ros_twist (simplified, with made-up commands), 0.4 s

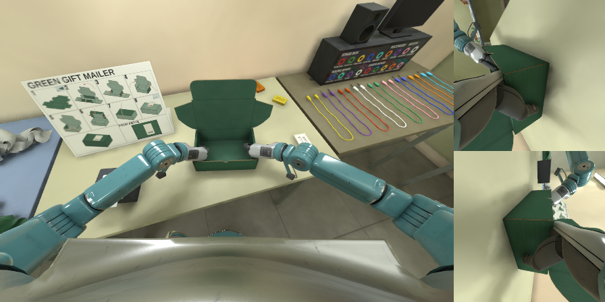R 492 -111 32, 71 9 -70, -1 99 12, 4, tips 11 39 123, 20 57 124, 5 59 124. L 484 123 31, 74 14 -66, 3 97 24, 4, tips 14 -35 124, 16 -55 125, 5 -53 123. Base. Head 0 57. Camera 129 0 566, 54 0 -84, 0 -100 0

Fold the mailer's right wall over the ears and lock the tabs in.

right_twist: {linear: {x: 0.005, y: 0.002, z: -0.016}, angular: {x: -0.01, y: 0.00, z: 0.02}}
right_gripper: {position: 0.000}
right_thumb: {thumb_x: 0.000, thumb_y: -0.003, thumb_z: 0.000}
right_index: {index_x: 0.000, index_y: 0.000, index_z: 0.000}
right_middle: {middle_x: 0.000, middle_y: 0.000, middle_z: 0.000}
left_twist: {linear: {x: 0.000, y: 0.000, z: 0.000}, angular: {x: 0.00, y: 0.00, z: 0.00}}
left_gripper: {position: 0.000}
left_thumb: {thumb_x: 0.000, thumb_y: 0.000, thumb_z: 0.000}
left_index: {index_x: 0.000, index_y: 0.000, index_z: 0.000}
left_middle: {middle_x: 0.000, middle_y: 0.000, middle_z: 0.000}
cmd_vel: {linear: {x: 0.000, y: 0.000}, angular: {z: 0.000}}
head: {pan: 0.00, tilt: 0.00}
